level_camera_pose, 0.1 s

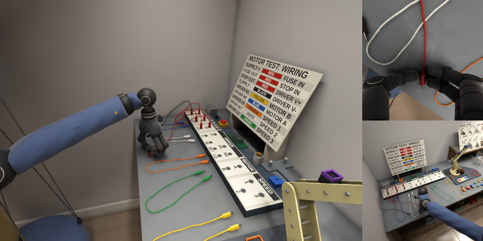R -131 531 687, 2 100 -3, 80 -4 -60, 19, tips 0 -21 159, 15 20 160, -15 20 160. Base. Camera 538, 0 47 88, 100 0 0
R467633422502600497580496440019t500500500i500500500m500500500 B500500500

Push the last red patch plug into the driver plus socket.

R467634422502600497580496440019t500500499
